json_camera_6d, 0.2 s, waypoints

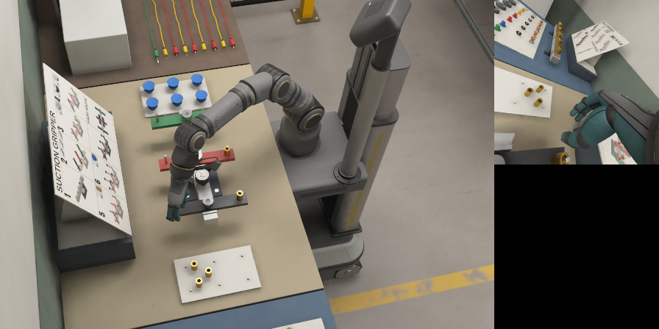R -179 124 1740, -4 57 82, -38 75 -54, 28, tips 12 19 105, 20 59 106, 5 59 105. Base. Camera 2491, 5 -57 -82
{"arm": {"position": [-0.179, 0.124, 1.740], "rotation": [0.922, 0.336, -0.192, -0.385, 0.747, -0.542], "gripper": 0.028, "thumb": [0.012, 0.019, 0.105], "index": [0.020, 0.059, 0.106], "middle": [0.005, 0.059, 0.105]}, "base": [0.000, 0.000, 0.000]}

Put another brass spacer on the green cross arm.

{"arm": {"position": [-0.158, 0.183, 1.733], "rotation": [0.840, 0.463, -0.283, -0.541, 0.675, -0.501], "gripper": 0.028, "thumb": [0.012, 0.019, 0.105], "index": [0.020, 0.060, 0.105], "middle": [0.005, 0.060, 0.105]}, "base": [0.000, 0.000, 0.000]}
